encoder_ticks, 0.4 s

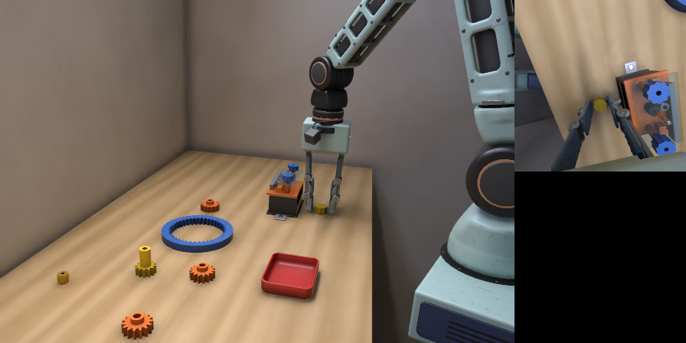R joints -4 12 -20 126 6 43 48, 382 -95 24, 0 0 -100, 93 38 0, 35. Torso joints 275. Base. Camera -37 765 397, 54 -78 -31, -82 -58 3
2003,2179,1815,3484,2111,2540,2591,35,275,0,0,2048

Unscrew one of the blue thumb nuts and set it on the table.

1980,2144,1793,3466,2095,2592,2734,33,275,0,0,2048
